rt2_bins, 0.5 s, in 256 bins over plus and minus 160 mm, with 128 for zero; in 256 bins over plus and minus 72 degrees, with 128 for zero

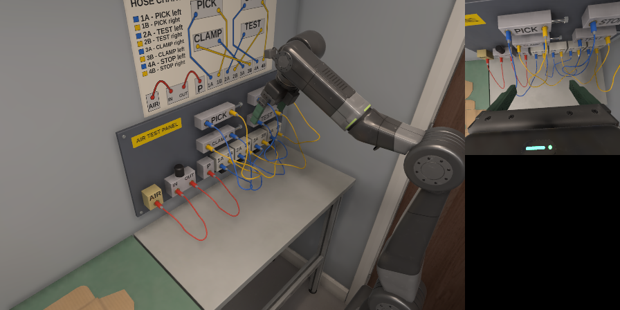R 546 -15 382, 43 1 -90, 0 -100 -1, 110. Base. Camera 33 640 804, 58 -58 -57, -70 -71 0

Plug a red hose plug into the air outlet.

1 128 128 128 128 128 128 0 128 128 128
